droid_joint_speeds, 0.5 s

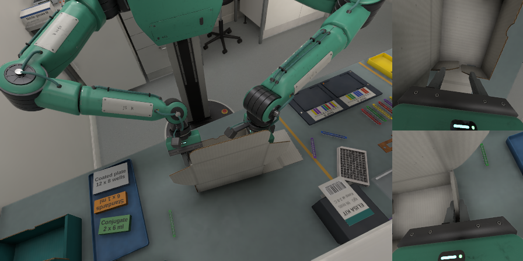R joints 87 29 -119 110 39 -64 102, 587 -103 49, 54 1 -84, 1 -100 0, 10. L joints 83 31 -101 95 81 -76 -23, 592 119 81, 2 0 -100, -100 -1 -2, 60. Torso joints 688. Base. Camera 898 -64 689, -58 1 -81, 22 96 -14

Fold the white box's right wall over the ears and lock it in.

[-0.03, -0.02, -0.01, -0.04, -0.02, -0.01, -0.01, 0.96, 0.00, 0.00, 0.00, -0.01, 0.00, 0.00, -0.01, 0.46, -0.001, 0.000, 0.000, 0.000]
